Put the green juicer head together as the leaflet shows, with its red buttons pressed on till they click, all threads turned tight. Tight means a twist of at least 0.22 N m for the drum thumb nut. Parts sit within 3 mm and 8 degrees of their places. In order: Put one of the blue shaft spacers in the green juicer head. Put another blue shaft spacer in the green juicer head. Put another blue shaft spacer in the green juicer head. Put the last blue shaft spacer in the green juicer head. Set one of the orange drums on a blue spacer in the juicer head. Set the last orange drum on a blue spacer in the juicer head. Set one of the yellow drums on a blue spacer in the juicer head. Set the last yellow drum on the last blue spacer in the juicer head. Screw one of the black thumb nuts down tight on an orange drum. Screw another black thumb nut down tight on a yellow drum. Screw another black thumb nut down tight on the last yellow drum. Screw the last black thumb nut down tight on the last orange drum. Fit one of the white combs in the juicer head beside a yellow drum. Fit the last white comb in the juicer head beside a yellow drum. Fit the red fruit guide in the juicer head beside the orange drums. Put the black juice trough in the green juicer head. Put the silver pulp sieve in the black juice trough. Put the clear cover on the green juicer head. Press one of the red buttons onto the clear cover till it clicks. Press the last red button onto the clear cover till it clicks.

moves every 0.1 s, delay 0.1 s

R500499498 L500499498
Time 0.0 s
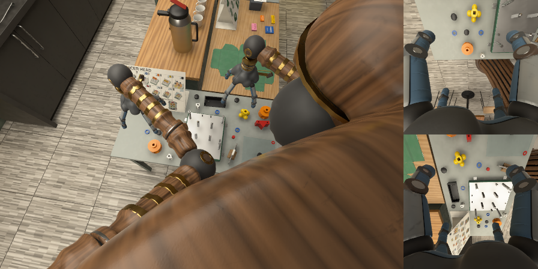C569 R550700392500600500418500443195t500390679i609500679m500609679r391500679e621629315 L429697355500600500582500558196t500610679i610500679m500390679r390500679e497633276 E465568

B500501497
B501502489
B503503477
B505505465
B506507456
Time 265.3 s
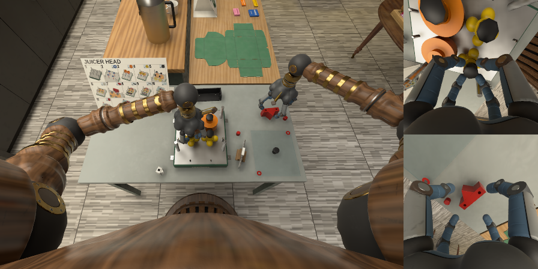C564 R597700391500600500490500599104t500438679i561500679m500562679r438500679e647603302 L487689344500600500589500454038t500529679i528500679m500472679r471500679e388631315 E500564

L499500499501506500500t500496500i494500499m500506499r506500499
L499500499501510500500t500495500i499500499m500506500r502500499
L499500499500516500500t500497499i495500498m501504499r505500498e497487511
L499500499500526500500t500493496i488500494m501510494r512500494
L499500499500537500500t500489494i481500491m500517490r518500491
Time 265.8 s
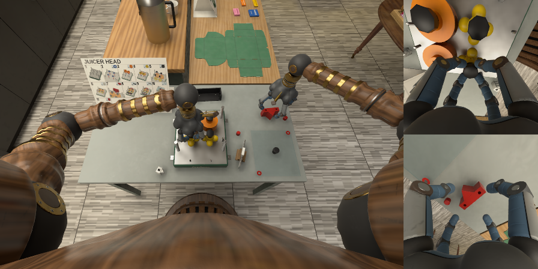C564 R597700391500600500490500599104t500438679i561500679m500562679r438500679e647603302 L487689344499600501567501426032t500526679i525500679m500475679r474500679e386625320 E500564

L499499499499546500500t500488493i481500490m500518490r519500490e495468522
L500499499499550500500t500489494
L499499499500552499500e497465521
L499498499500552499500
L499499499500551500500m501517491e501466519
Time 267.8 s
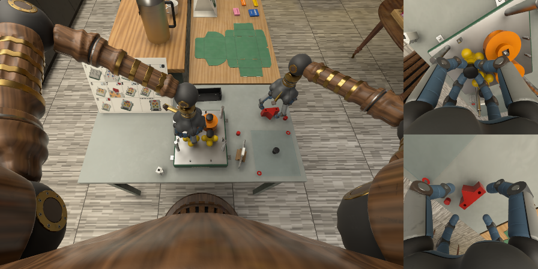C564 R597701390500600500490500599104t500438679i561500679m500562679r438500679e647603302 L487690344500600499488501599031t500526678i525500679m500475678r475500679e399563350 E500564

Re498500503 L499499499500548500500e516478506
L499498499500548500500
L499498499500549500500
L499499499500549500500e515480504
L499499499500548500500
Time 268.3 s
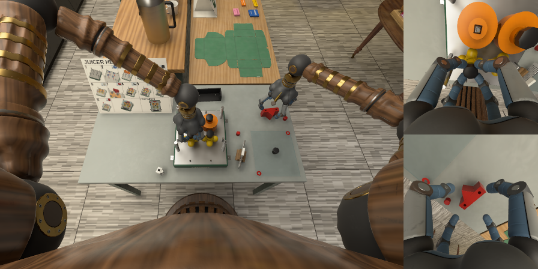C564 R597700390500600500490500599104t500438679i561500679m500562679r438500679e647603302 L487689344499600500573501568031t500525678i525500679m500475678r475500678e408552353 E500564

L499498499500541500500
L499498499500532500500
L499499499500518500500
Li482500491m499517491r517499492
hold
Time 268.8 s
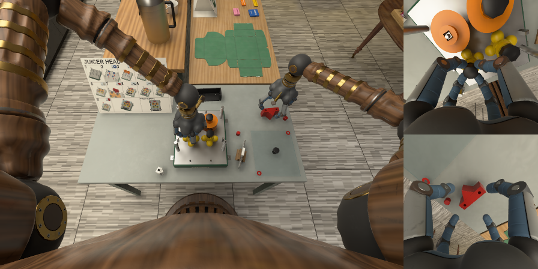C564 R597700390500600500490500599104t500438679i561500679m500562679r438500679e647603302 L487689344499600500597501526031t500525678i525500679m500475678r475500679e412547354 E500564

L499498499500500500500
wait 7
L499497499500499499500t500495498i491500496m500509496r509500496
L499497499500496499500t500501500i499500500m500501500r501500500
L500498499500489500500i501500500m500499500r499500500e499502500
L500498499500480500500t500501500i501500500m500498500r499500500
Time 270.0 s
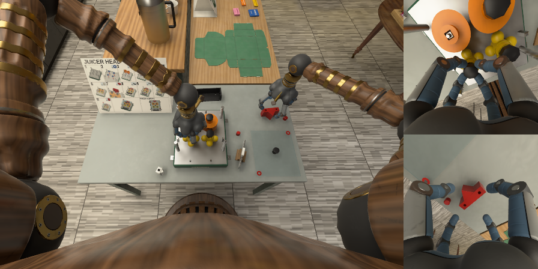C564 R597700390500600500490500599104t500438679i561500679m500562679r438500679e647602302 L487688344499600500593501538034t500527678i526501679m501473679r473499679e411547354 E500564

L500499499500468500500t500502499i502499499m499498499r498501499
L499499499500458500500t500503500i503499499m499498499r497501499e488515498
L498500499500454500500i504499499m499497499r496500499
L499500499500452500500r497500500
L499500498500451500500m500498500e486520496
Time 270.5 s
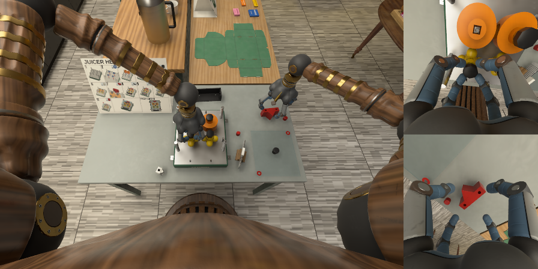C564 R597700391500600500490500599104t500438679i561500679m500562679r438500679e647603302 L487689344500600499543501590040t500530678i530500678m500470678r470500678e404556352 E500564

L499499498500452500500t500501500
L499500499500452500500t500502500r499500500
L499500499500451500500i501500500e490520495
L499500499500452500500
L499500499501452501500
